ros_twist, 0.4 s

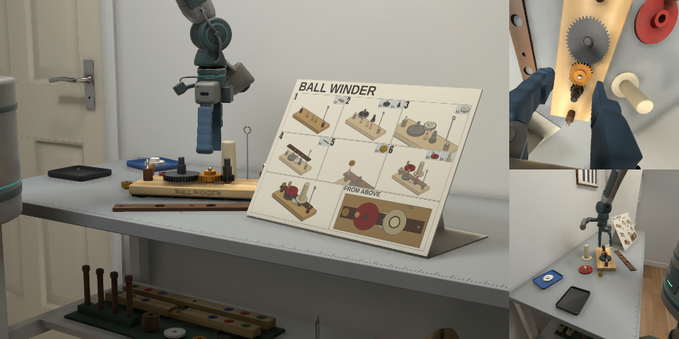R 535 -289 109, 4 2 -100, 94 32 4, 62. Base. Camera -915 -1293 367, 84 52 -18, 52 -85 -1

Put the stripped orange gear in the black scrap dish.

twist: {linear: {x: -0.001, y: 0.002, z: -0.078}, angular: {x: 0.01, y: -0.01, z: 0.00}}
gripper: {position: 0.062}
cmd_vel: {linear: {x: 0.000, y: 0.000}, angular: {z: 0.000}}
